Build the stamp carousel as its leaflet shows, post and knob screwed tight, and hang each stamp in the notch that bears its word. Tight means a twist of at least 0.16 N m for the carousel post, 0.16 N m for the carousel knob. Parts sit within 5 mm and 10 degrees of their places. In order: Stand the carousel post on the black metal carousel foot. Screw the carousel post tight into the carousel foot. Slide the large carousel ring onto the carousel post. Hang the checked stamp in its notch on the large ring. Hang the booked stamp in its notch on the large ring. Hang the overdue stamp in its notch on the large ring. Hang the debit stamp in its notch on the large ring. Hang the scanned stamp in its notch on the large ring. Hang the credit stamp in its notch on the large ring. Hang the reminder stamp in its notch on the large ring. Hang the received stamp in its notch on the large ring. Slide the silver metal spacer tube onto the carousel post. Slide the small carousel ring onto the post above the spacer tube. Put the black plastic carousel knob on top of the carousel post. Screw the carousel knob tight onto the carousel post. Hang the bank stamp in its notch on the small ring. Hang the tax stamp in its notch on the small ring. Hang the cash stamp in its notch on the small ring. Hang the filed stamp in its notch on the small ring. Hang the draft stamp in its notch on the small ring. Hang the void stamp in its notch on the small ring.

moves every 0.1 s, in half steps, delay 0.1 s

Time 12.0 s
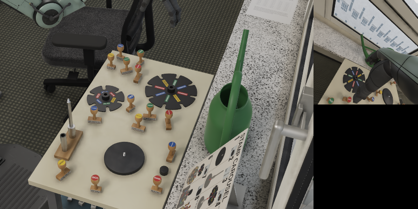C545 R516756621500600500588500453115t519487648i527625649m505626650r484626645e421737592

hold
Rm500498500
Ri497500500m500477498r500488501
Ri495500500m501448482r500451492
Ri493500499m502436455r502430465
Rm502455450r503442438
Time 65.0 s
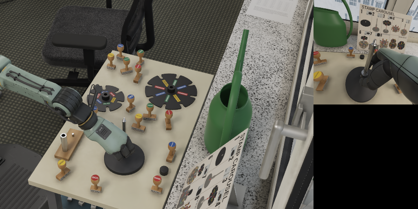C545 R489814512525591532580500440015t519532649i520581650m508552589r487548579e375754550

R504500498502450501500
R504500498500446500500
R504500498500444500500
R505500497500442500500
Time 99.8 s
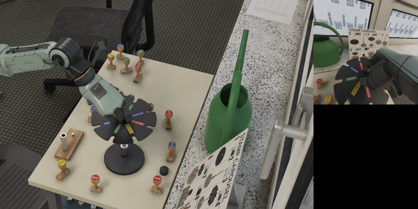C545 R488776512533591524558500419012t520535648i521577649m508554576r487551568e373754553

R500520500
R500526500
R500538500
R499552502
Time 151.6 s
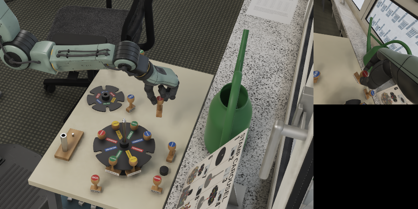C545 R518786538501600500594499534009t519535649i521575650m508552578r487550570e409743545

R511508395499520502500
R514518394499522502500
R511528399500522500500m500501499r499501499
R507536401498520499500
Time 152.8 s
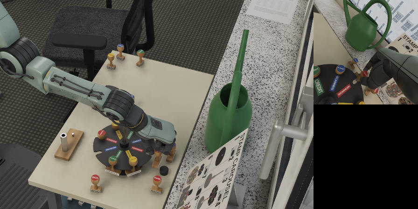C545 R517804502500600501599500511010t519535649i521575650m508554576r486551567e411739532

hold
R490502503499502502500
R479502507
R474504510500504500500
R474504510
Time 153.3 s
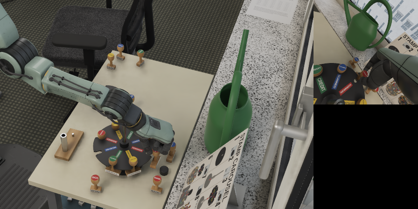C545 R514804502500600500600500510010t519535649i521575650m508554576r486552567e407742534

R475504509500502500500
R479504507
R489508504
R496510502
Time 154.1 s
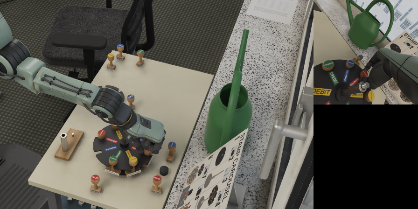C545 R509806504500600500600500508010t519535649i521575650m508554576r486552567e403745537

Rt500501500i500499500
Rt500499500i500501500
R500498500
R500486500t500499500i500501500
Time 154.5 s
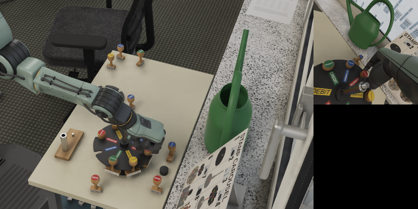C545 R509806504500600500600500508013t519534649i521577650m508554576r486552567e403745537

R500472500t500499500
R503468502500498500500t500496500i499504500
R508472509500494500500t500493500i499508500m500501504r500498505
R527478524500488500500t500491500i499510499m500498508r501497508
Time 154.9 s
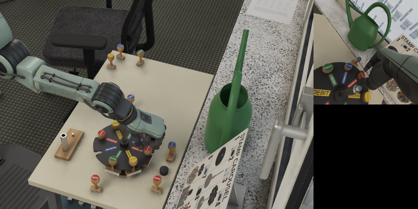C545 R509800505500600500599500510018t519530649i520581651m508554577r486551568e403744537

R547486537500484500500t500494500m500496507r501497508
R563502539500480500500m500499507r500499507
R570518537500478500500m500500506r500500505
R560524527501484498500
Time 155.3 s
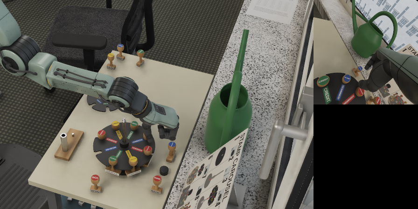C545 R522800514499600500597501525027t519524649i520588650m508552587r486548578e416738535

R543524516501490498500
R522522507m500501501
R508516503
R500510500
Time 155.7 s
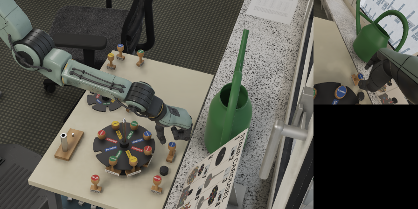C545 R529805516500600500596500529027t519524649i520588650m508553589r487548579e423732533

R500504500
hold
hold
hold
R498508499t501503500i500498500
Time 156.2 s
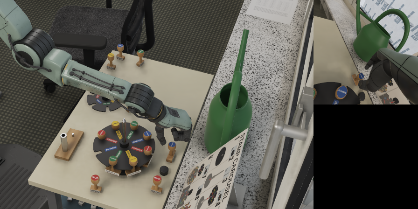C545 R529806516500600500596500529027t519524649i520588650m508553589r487548579e423732533

R498518499t500507500i500495500
R500528500t500510500i500492501
R500532500t500511500i501490501
R500524500t500511500i501489500
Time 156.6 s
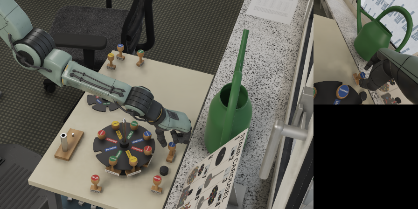C545 R529810516500600500596500529016t519532649i520582650m508553589r487548579e424731533

R500514500t500504500i501493500
R498506499t500500499i500496499
Rt501504498i501493498m500500499r500500499
R500488500t502509497i502490497m500500496r500500496
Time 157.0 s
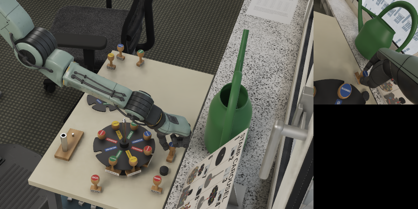C545 R529813516500600500596500529011t519535649i521576651m508553589r487548579e425731533

R497472500500502500500t501511497
R491454498500506500500i502490497m500500496r500500496
R486444499500512500500i501490497m500500496r500500497
R481438498500518500500m500500496r500500497
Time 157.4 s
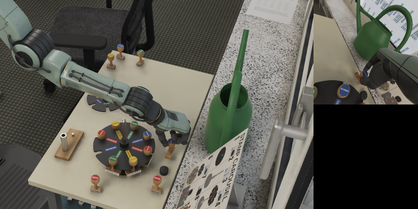C545 R527806515500600500597500526009t520536648i521576650m508553584r487548575e419735535

R480438497500528500500m500500496r500501497
R478436496499536502500
R472434493500546503500m500500496r500501497
R466430491502554501500
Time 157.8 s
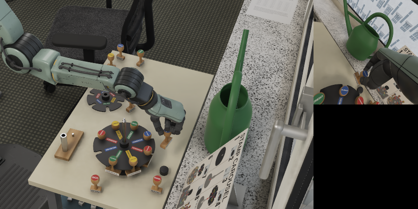C545 R522791515501600500600499502009t520536648i521575650m509553580r487549571e410742540

R459430488500556500500m500501497r500501497
R454434484499558502500
R448440479500560503500
R440448476500560503500r500501499
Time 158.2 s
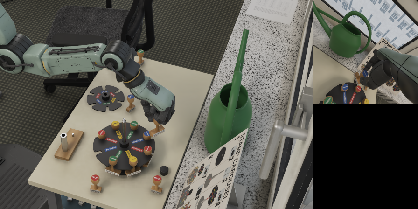C545 R513776511501600500591499459010t520536648i521575650m509554576r487550568e404746545

R434460471499560502500
R429470467499560502500
R426484465500560503500
R424496464499560504500
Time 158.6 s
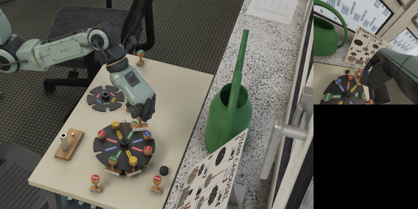C545 R497768505502600500563499422010t520536648i521575650m509554576r486551567e398748547

R424508464499560504500
R424516464500560503500
R426526468500558503500
R428534472499560504500
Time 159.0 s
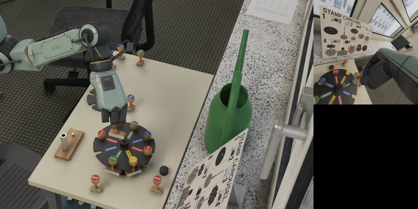C545 R480770497501600500522500402010t520536648i521575650m509554576r486551567e393750548

R434548481499560504500
R442560490500560503500
R453572501500560503500
R465582513499556502500
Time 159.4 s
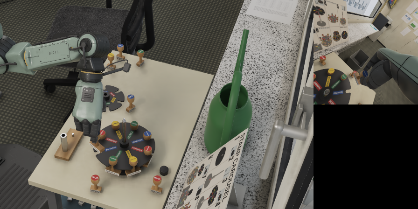C545 R466781494501600500476501403010t520536648i521575650m509554576r486551567e391751549

R479588524499542502500
R488586531500528503500
R496564528
R501538518500504500500
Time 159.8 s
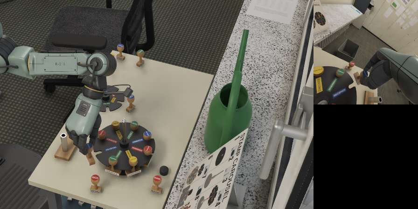C545 R462800499499600500449499414010t520536648i521575650m509554576r486551567e391751550

R501518508
R500506503
hold
hold
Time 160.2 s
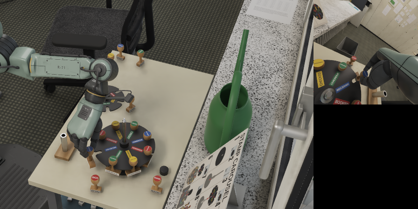C545 R462804501500600500449500414010t520536648i521575650m509554576r486551567e391751550

hold
R509500505
R517502511
R523504513
R527504511
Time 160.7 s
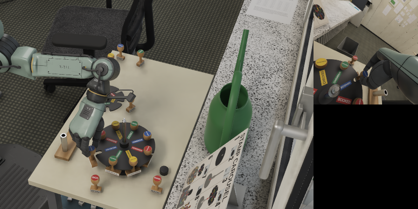C545 R465804502500600500449500414010t520536648i521575650m509554576r486551567e394750550

R525502510503498500500
R518504509
R512506504
R506508502
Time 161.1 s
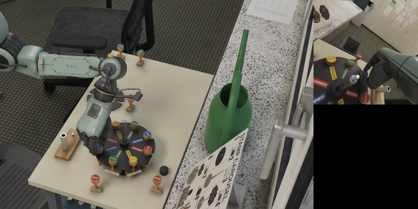C545 R470805505500600501449500414010t520536648i521575650m509554576r486551567e398749550

R502506501
Rt502510498
hold
hold
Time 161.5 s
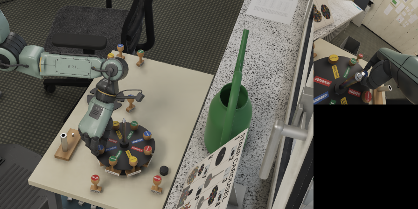C545 R470806505500600501449501414010t520536649i521575650m509554576r486551567e398749550

Rt500505499i500495499
Rt499500500i500501500
Rt499500500
R500498500t500499500
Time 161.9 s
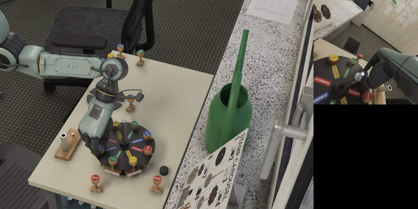C545 R470806505500600501450501414012t520535649i521577650m509554576r486551567e398749550

R500486500497500500500i500501500
R500474500t500499500
R496470502t500495500i499505500m500500501r500500501
R489474504500500497500t500493500i499507500m500501504r500498506
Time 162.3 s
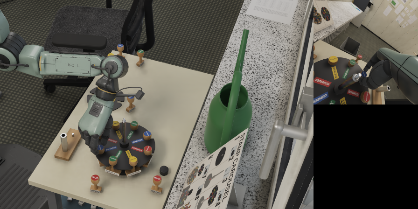C545 R470802505500600500450500414013t520534649i521578650m509554576r486551567e397749550

R469482514497500495500t500495500m500498508
R446490526495498491500m500499505r500499506
R426498536493496487500m499499507r500499507
R414500539491496485500m499500506
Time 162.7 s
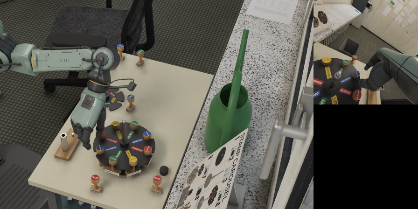C545 R462799509506600497451500413022t520528649i520585650m509553583r487549574e382753554

R411500539491498485500m500499504
R416500536492498484500m500500503r500500502
R433502527496498489500r500500501
R455504518498500496500
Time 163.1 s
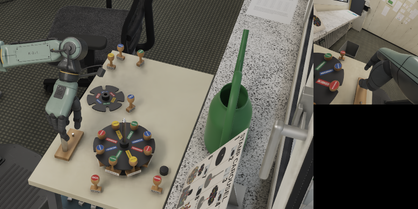C545 R443799517517598490453500412022t520528649i520585650m508552589r487548579e357754558

R480510510
R495514503
R500510500
hold
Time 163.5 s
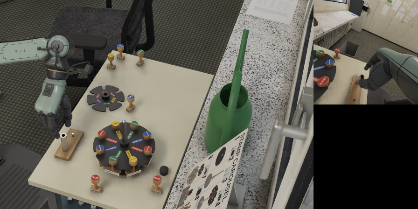C545 R439801519518598490452500412022t520528649i520585650m508552589r487548580e354754558

hold
hold
hold
R500518500t500502500i500496500
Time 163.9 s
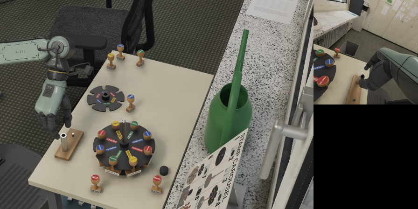C545 R439801519518598490452500412022t520528649i520585650m508552589r487548580e354754558

R500534500t500506500i501493500
R498532499t500509500i501490500
R500524500t500511500i501489500
R500512500t500511500i501493500
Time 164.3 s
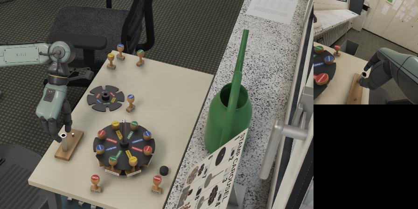C545 R439807518518598490452500412011t520535649i521577651m508552590r487548580e354754558

Rt500504500i501494500
Rt500501499i501495499
Rt500504498i501491497m500500498r500500498
Rt501510497i501489496m500500496r500500496
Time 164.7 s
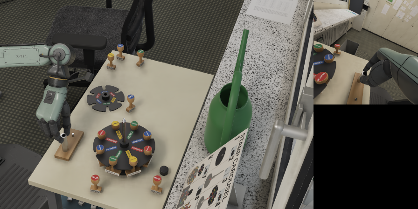C545 R439808518518598490452500412005t519538649i522572651m508552590r487548580e354754558

Rt501512497
R500488500t502512497i502490497m500500496r500500496
R500476500m500500496r500500497
R503468500m500500496r500500497
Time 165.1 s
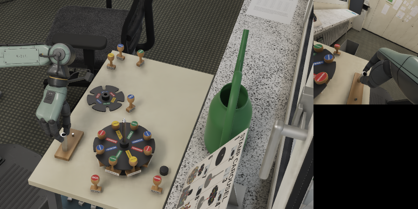C545 R439806518518598490452500412004t519538649i522571650m508553585r487549575e354754558

R507464498500498500500i501490497m500500496r500501497
R525456497500494500500
R545448495500488500500m500500496r500501497
R562436493500478500500
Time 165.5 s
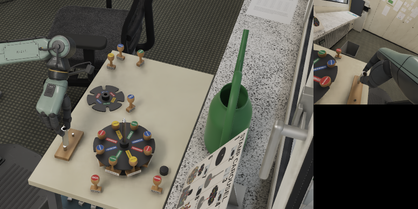C545 R443797518519598491455500410004t519538649i521571650m508553580r487550571e359754557

R571426490500470500500m500500497r500501497
R575422488500466500500m500501498
R575422488500464500500
R577424486500464500500m500501499r500501499
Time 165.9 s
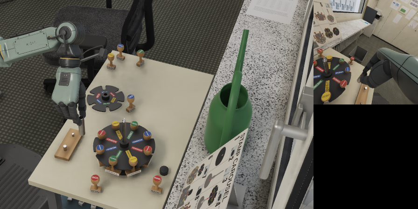C545 R459780516520598496478500403005t519538649i521571650m508554576r487551568e372754556

R577426486498466499500
R583432489498466499500
R586440491500468500500
R579454493500480497500
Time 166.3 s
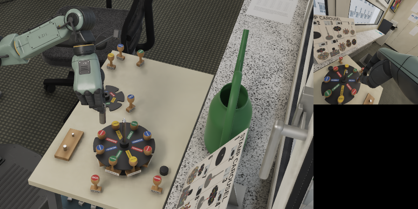C545 R477765513520598501504500400005t519538649i521571650m508554576r487551567e389751553

R564468497500490497500
R537488501
R514504501
hold
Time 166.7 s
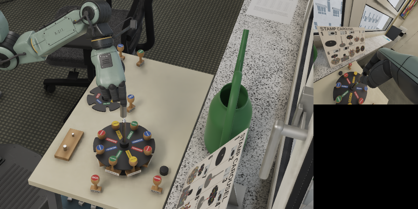C545 R489759513520598502512500401005t519538649i521571650m508554576r487551567e397749552

hold
Rt503511497
hold
hold
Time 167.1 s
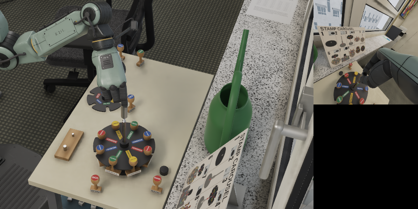C545 R489760513520598502512500401005t520539649i521571650m508554576r487551567e397749552

hold
hold
R498504499
R500508497
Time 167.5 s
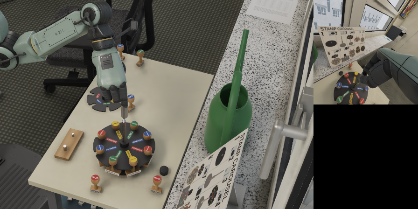C545 R489760512521598502512500401005t520539649i521571650m508554576r487551567e396749552

R500512497
R498516499
R497520500
R500520500
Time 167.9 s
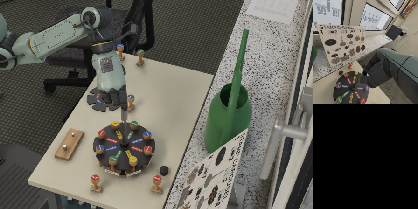C545 R489764512521598502512500401005t520539649i521571650m508554576r487551567e394750552

R500522500
R500526500
R500540500
R500554500
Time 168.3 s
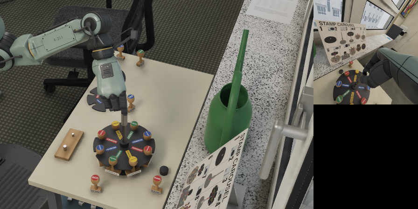C545 R489771512520598502512500401005t520539649i521571650m508554576r487551567e392751553

R499560502
R499560502
R500554500
R500546500
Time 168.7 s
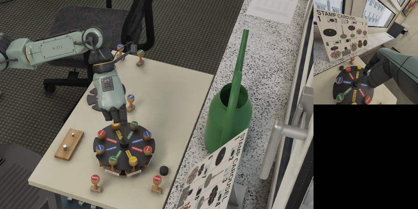C545 R489784512520598502512500401005t520539649i521571650m508554576r487551567e387752553

R500530500
R500516500
hold
R500502500
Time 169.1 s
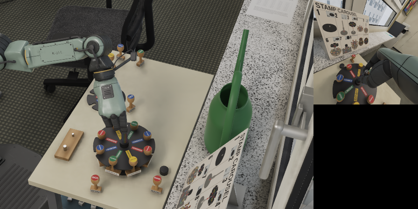C545 R489788512520598502512500401005t520539649i521571650m508554576r487551567e386752554

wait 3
Rt501505499i501495499
Rt499500500i500499500
Rt500499500i500501500
R498498499
R488488499t501500500i500501500
R480478500t501499500i500501500
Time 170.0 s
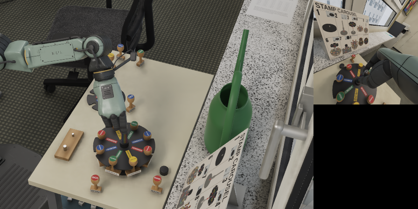C545 R488787512521598502512500401008t520537649i521573651m508554576r487551567e385752554

R475480506t500495499i499505499m500500501r500500501
R472488519t500492499i499509499m500501504r500498506
R469500549499498504500t499490500i498511500m500498508r500497508
R468514577499498507500t499490500i499511500m500498509r500497508
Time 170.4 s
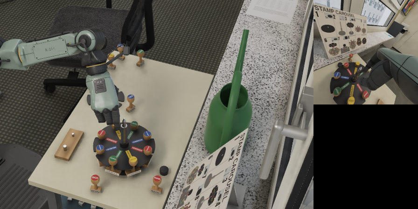C545 R481785518520598502512500401019t520529648i520582650m508554580r487549573e380753555

R471526592499498507500t499492500i499508500m500499507r500499506
R476536598500496510500t500496500m500500503r500500504
R485542600500496510500m500500503
R491546599500496510500
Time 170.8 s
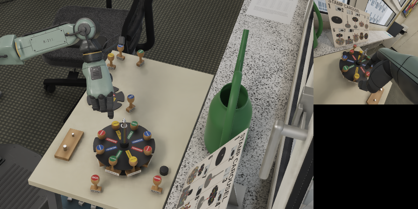C545 R476792539514599501514499401030t519522648i519589650m508552587r487548579e376754559

R491548599500494510500m500500502r500500501
R491548599500496510500
R489548598500496510500
R486548599501496511500
